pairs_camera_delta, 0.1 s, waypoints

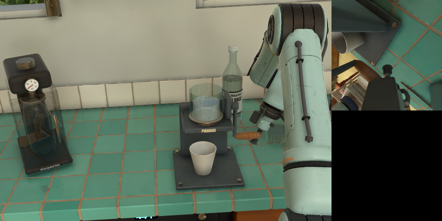R 267 97 1221, -39 86 32, 63 0 78, 40. Camera 738, -5 -89 -46

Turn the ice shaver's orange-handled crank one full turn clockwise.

position x=+1 y=+9 z=-26 rotation rx=-4.6 ry=+8.3 rz=+5.1
